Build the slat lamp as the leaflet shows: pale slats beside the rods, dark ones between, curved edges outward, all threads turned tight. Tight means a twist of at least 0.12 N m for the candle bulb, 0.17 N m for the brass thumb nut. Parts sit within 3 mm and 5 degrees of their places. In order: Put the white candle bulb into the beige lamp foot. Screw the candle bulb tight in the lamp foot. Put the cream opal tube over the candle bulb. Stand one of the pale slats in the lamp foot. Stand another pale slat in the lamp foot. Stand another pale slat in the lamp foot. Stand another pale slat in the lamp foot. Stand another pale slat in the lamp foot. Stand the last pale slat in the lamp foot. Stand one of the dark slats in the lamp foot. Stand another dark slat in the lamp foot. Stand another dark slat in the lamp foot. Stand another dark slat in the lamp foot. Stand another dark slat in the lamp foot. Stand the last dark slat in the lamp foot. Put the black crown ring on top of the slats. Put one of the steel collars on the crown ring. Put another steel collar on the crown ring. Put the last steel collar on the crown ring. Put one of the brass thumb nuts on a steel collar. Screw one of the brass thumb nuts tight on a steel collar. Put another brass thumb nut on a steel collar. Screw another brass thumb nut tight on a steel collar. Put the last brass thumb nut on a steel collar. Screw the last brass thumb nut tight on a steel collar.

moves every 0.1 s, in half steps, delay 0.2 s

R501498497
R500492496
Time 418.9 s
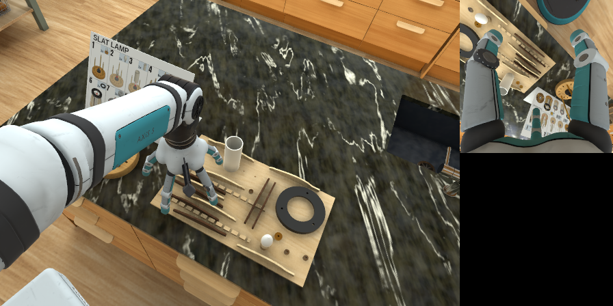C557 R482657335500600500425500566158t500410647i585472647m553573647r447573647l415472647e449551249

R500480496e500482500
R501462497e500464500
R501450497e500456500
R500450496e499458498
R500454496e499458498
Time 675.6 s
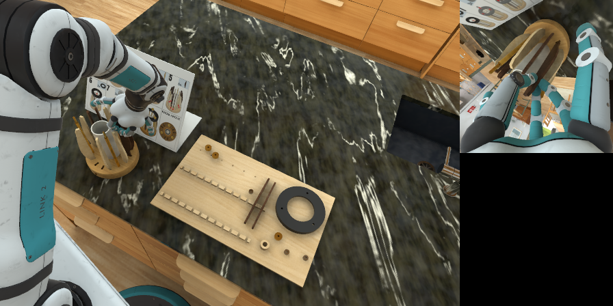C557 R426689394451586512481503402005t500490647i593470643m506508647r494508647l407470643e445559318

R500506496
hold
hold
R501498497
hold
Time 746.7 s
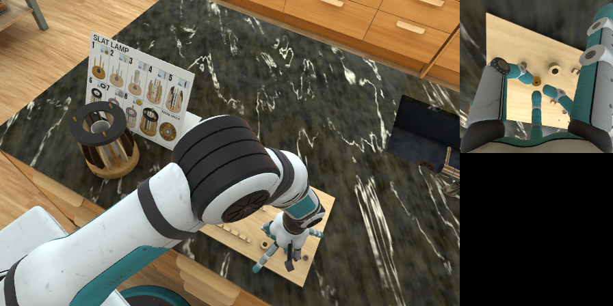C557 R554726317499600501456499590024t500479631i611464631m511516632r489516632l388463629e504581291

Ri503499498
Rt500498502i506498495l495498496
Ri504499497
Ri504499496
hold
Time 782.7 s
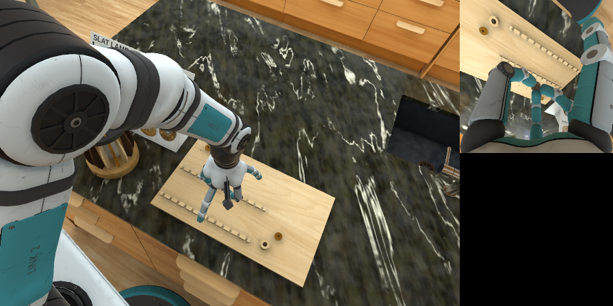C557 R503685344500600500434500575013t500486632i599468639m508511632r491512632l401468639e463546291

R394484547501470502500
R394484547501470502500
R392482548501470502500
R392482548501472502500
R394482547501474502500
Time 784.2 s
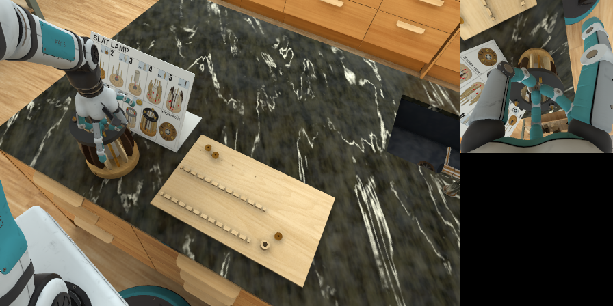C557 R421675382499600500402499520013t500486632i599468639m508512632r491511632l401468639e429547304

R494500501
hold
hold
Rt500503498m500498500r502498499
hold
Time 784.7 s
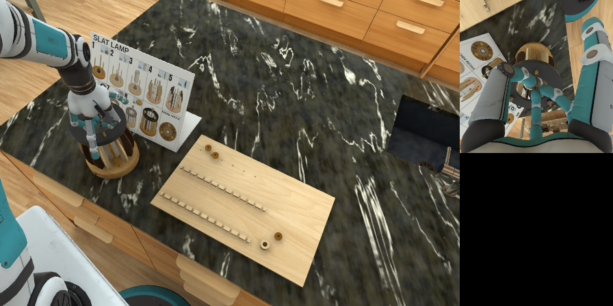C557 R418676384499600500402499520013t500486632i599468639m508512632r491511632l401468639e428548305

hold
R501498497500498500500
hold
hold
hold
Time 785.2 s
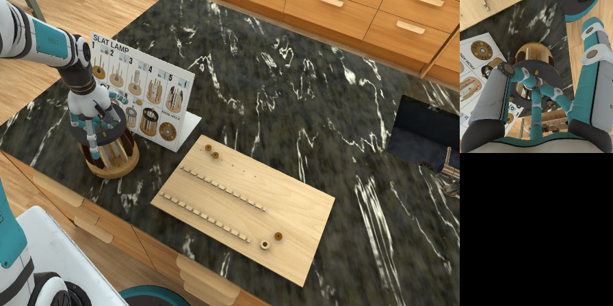C557 R418676384499600500402499519013t500486632i599468639m509511633r492512633l401468639e428548306

hold
R502498495
R504498494
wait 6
R499506494t500502499m499499498r501497498
R496514493
R497520495
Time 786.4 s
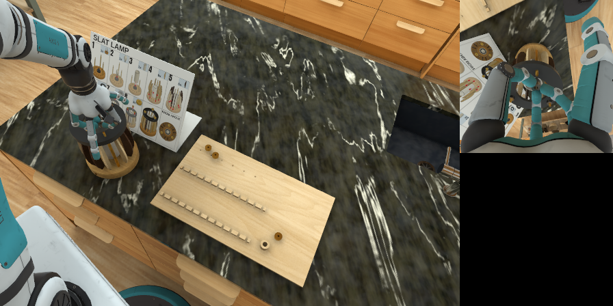C557 R418676384499600500402499519013t500486632i599468639m509511633r492512633l401468639e428548305

R498520496
R500518496
R501512497
R501508497
R501506497
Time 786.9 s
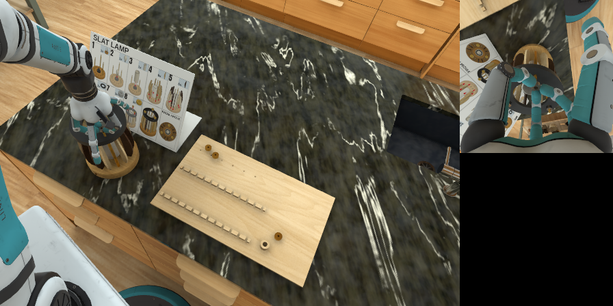C557 R417681383499600500402499519013t500486632i599468639m508511632r491512633l401468639e427550308

R500506496
R500506496
R501504497
R501502497
hold
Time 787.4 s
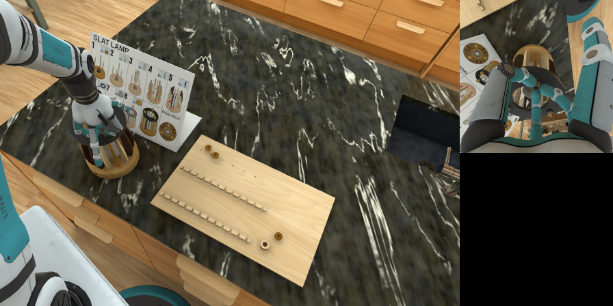C557 R418684383499600500402499519013t500486632i599468639m508511632r491512632l401468639e427551309

hold
hold
hold
hold
R501506497
R501512497
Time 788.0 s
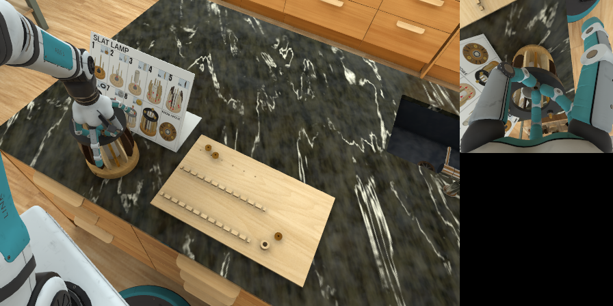C557 R418684383499600500402499519013t500486632i599468639m508511632r491512632l401468639e427551310

R499514498
R498510496
R500506496
Rt500502499m499500500r501498499
Rt500501500m499500500r500499500
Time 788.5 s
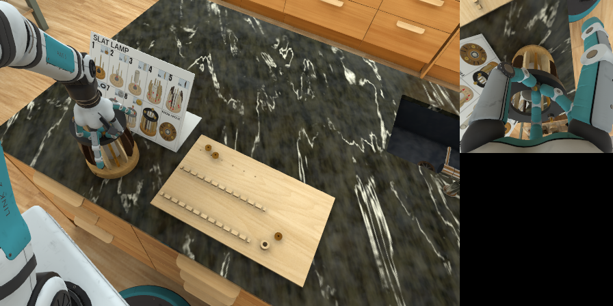C557 R417687383499600500402499519013t500486632i599468639m508511632r491512632l401468639e427552311

Rt500499500m501500500r500501500
Rm501500500
Rt500499499m501501499r499501499
Rt500499500
Rt500497500m502503500r498503500
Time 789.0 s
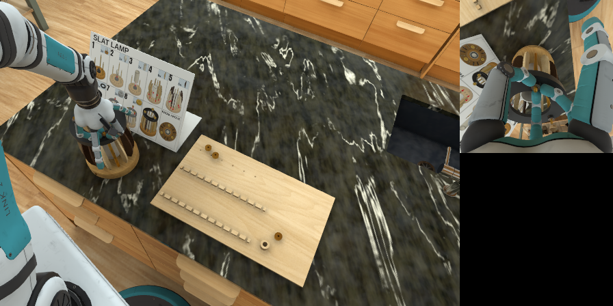C557 R418688383499600500402499519015t500485633i599468639m509512632r491513633l401468639e427552311

Rt500496500m503503500r497503500
Rt500496500i505498497m502503501l495498497
Ri509497494m502502501l492498495
R500494496i511497492r500501500l492497494
R500480496i508498493l492498494
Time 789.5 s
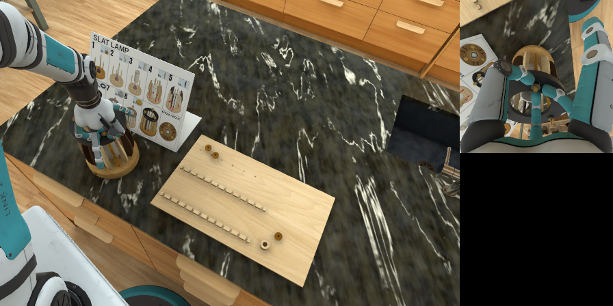C557 R418688383499600500402499519023t500480633i601467638m511515632r488516632l399467638e427552311

R501464497i506498495l493498495
R501458497
R501460497l498499498
R500476496
Rl498499498
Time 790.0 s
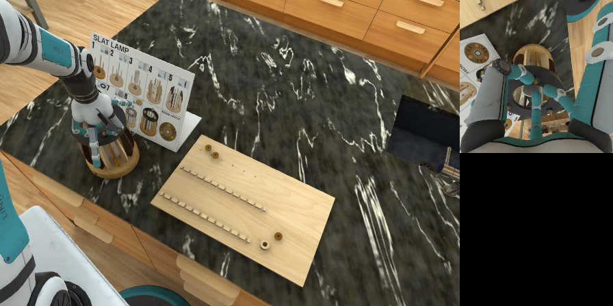C557 R418681383499600500402499519024t500480633i613463629m512516633r488516632l388464630e428549307

hold
R501498497
Rm500501501r499501501l499500499
Rt500492507i496501503m505507507r495507507l504501503
Rt500472516i488504510m517524516r482524516l512504510
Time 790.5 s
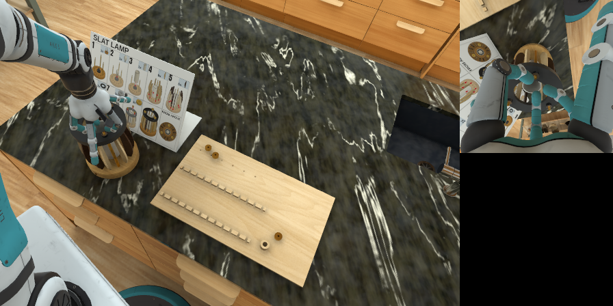C557 R418679383499600500402499519024t500480633i613463629m512516633r488516632l387463629e428549306

Rt500451516i479507514m531543516r469542516l521507514
Rt500443507i478508513m532545508r468544508l523507514
Ri483506509m526536499r474536499l517506509
Rt500476496
Rm507509497
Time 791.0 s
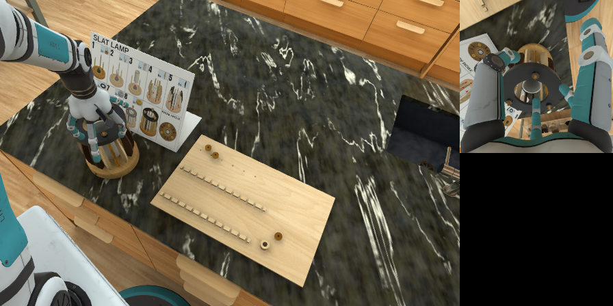C557 R418679383499600500402499519131t500426650i591470644m543559651r457559650l409470644e428549306

hold
hold
hold
R531482504500498500500t500505500i498501500m499499499r501499499l503501500
R566466512500494500500t500509500i495502500m497496500r503496500l506502500
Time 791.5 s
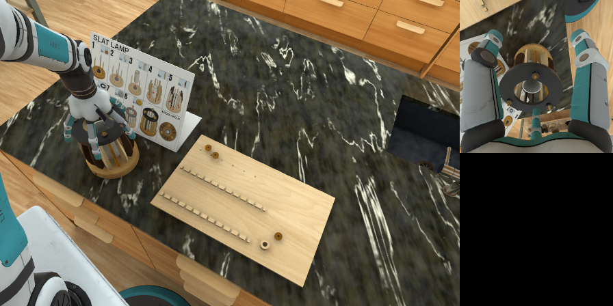C557 R418679383499600500402499519158t500410646i586472646m553573647r447572647l414472646e428549306

R593454516500490500500t500511500i492502500m495493500r505494500l509502500
R603448518500486500500t500510500i491503500m494492500r506492500l509503500
R606446520500484500500t500507500i490503500m494492500r506492500l510503500
R606450520500482500500t500506500i490503500m494492500r506491500l510503500
R609460521501480497500t500504500i489503500m494491500r506491500l511503500
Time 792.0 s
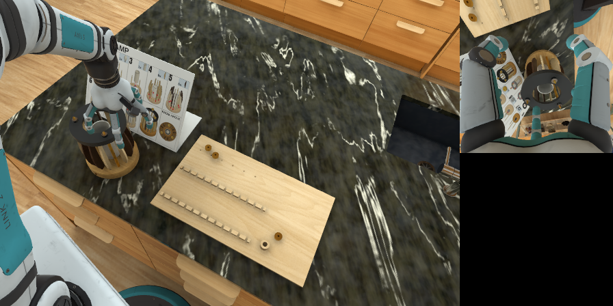C557 R438669387498600500401498511141t500423647i576475647m547564647r453564647l424475647e437547304

R608476519501478497500t500504500i489503500m493491500r506491500l511503500
R598518518500478500500t500505500i489504500m493491500r507491500l511504500
R586560515500478500500t500507500i489504500m493491500r507491500l511504500
R569592512499478498500t500508500i489504500m493491500r507491500l511504500
R554604509501480497500t500508500i489504500m493491500r507491500l511504500
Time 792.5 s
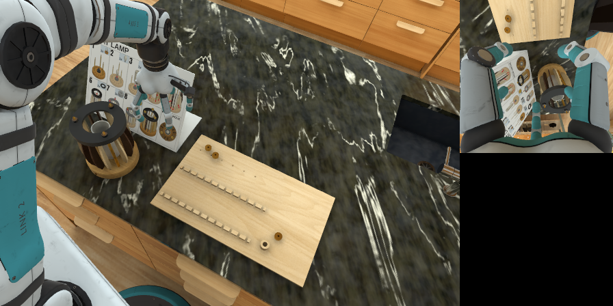C557 R466666393498600500400498491115t500431647i560480647m537552647r463551647l440480647e447552310

R547608505502480499500t500508500i489504500m493490500r507491500l511504500
R547606505502480499500t500509500i489504500m493490500r507490500l511504500
R548606507502480499500t500509500i489503500m493490500r507490500l511504500
R548608507502482499500t500510500i488503500m493490500r507490500l512503500
R548608507502484499500t500510500i488504500m493490500r507490500l512503500
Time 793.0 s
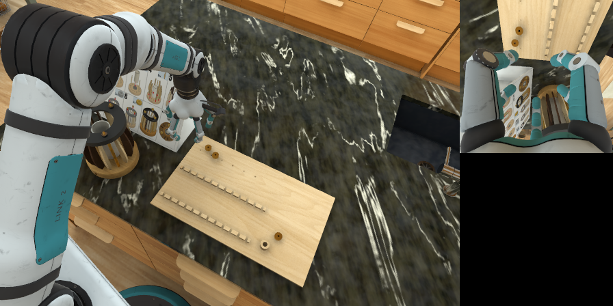C557 R481694396498600499404498472084t500444647i545486647m527538647r473538647l456486647e457568323

R546602506502486499500t500511500i488504500m493490500r507490500l512503500
R538588505502488499500t500511500i488504500m493490500r507490500l511504500
R531568504504492498500t500511500i492502500m494491500r507491500l510504500
R518536500t500511500i494502500m496495500r504495500l505502500
R504510498t500511499i496501499m497496499r503496499l504501499
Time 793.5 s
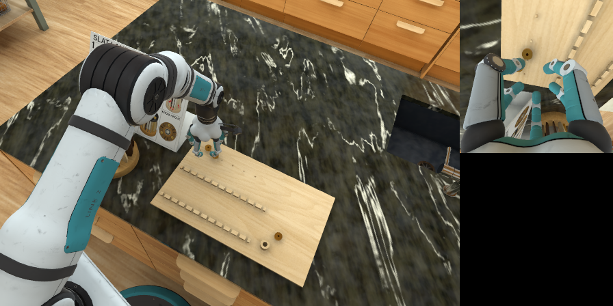C557 R493721399498600499409498459051t500460647i528491647m517524647r483524647l472491647e466588332

R499498498t500511499
R498498496500500500500t500502499i495502498m497495498r503495498l505502498
Rt500501499i493502498m496495498r504495498l506502498
Rt500501500i500500501m500501500r499500500l500500501
Rt500503501i502500501m502502501r498502501
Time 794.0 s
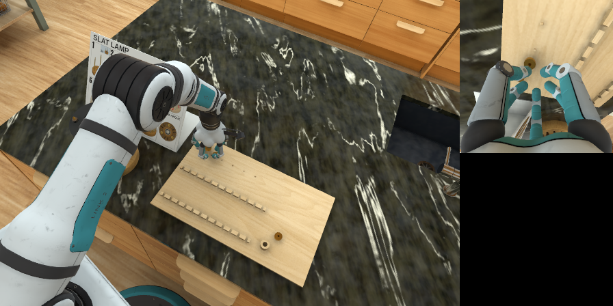C557 R495724399499600500409499458032t500473646i522493646m513518646r487518646l479493646e466589332

Ri503499501m502503501
Rt500499500i500500499m501500500r500501500l500500499
Rt500503499i495502498m497496498r503496498l505502498
R501500497t500502500i501500500m500501500r500501500l499500500
R500508496m501501501
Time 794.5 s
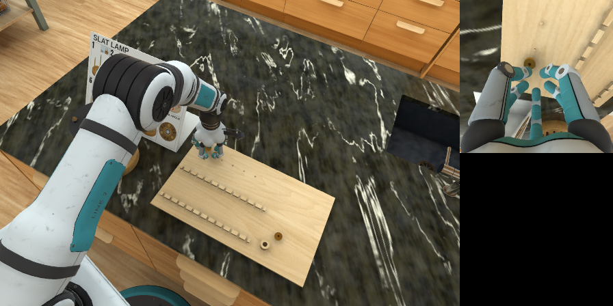C557 R495724399499600500409499458032t500474646i521493646m513518646r487518646l479493646e466589332

R500516496502498499500l497499501
R498518496501498497500r499501501
R498518496
R498518496
R500516496
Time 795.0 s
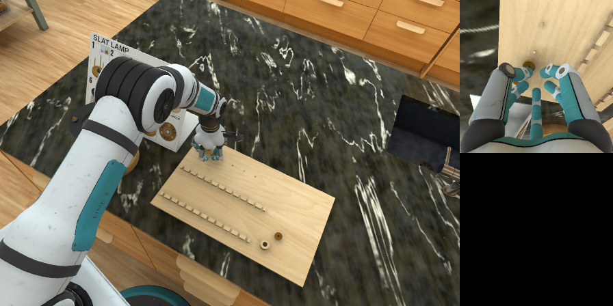C557 R494728399500600500410500457031t500476647i522493646m514519647r486519647l478493646e466592334

R501510497
R501506497
hold
hold
R498502492t500498501
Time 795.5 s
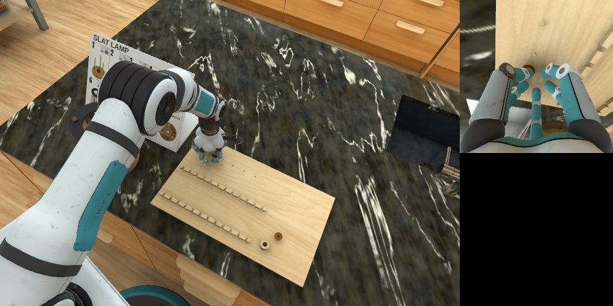C557 R495731399500600500410500457030t500478646i522493646m514519647r486519647l478493646e467594334

R499502489
R499502485
R500502482
R500502482
R498502483t500498502
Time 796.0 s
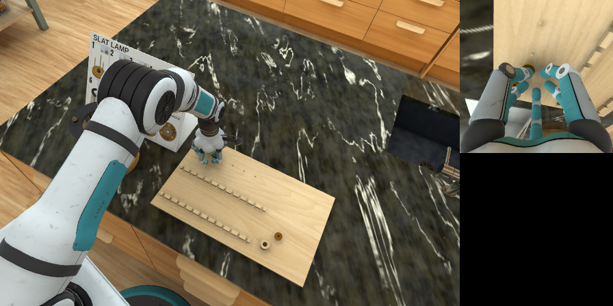C557 R494731397501600500410501457031t500477646i522493646m514519647r486519647l478493646e467593334

hold
R500500491
R507488496
R515472504499502503500
R526468512t500500499
